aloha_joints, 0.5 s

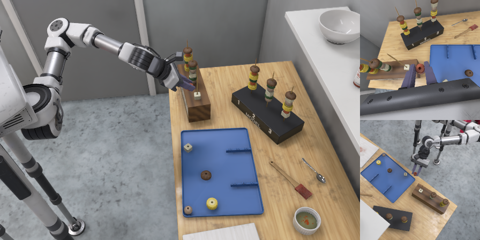R joints -60 104 77 129 110 66 -62, 747 -86 248, 68 -20 -71, -27 -96 0, 23. Torso joints 494. Base. Camera 277 -837 1044, 33 58 -74, 84 -54 -5
[-1.052, 1.821, 1.347, 2.243, 1.911, 1.154, -1.089, 0.20, 0.494, 0.000, 0.000, 0.000]

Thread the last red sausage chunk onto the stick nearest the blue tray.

[-1.171, 1.792, 1.231, 2.125, 1.679, 1.094, -0.703, 0.19, 0.494, 0.000, 0.000, 0.000]
